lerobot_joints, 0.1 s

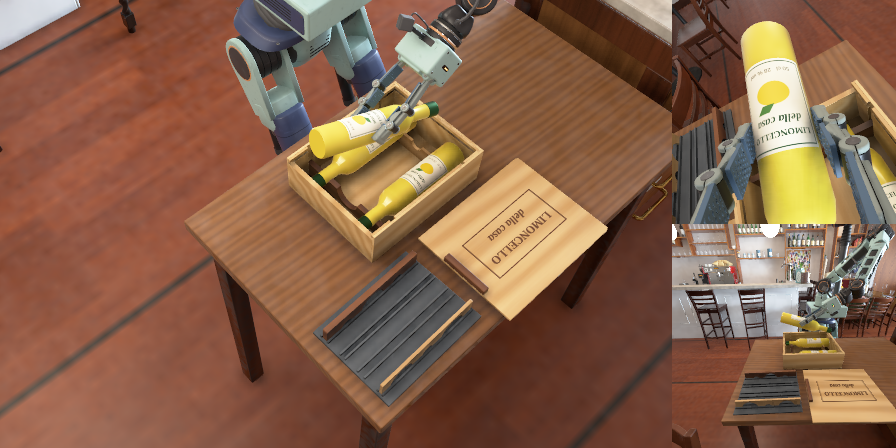R joints -55 43 -62 128 -35 37 -46, 395 -213 210, -3 -83 -55, -97 15 -18, 55. Torso joints 368. Base. Camera 997 -876 1287, -39 37 -85, 68 73 1
{"j1.pos": -54.8, "j2.pos": 42.7, "j3.pos": -61.9, "j4.pos": 127.8, "j5.pos": -34.9, "j6.pos": 36.6, "j7.pos": -45.9, "grip.pos": 40, "t1.pos": 367.9, "forward.pos": 0.0, "left.pos": 0.0, "turn_left.pos": 0.0}

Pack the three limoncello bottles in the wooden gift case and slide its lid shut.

{"j1.pos": -53.2, "j2.pos": 43.8, "j3.pos": -57.9, "j4.pos": 127.3, "j5.pos": -36.3, "j6.pos": 36.5, "j7.pos": -49.8, "grip.pos": 33, "t1.pos": 368.2, "forward.pos": 0.0, "left.pos": -0.1, "turn_left.pos": 0.0}
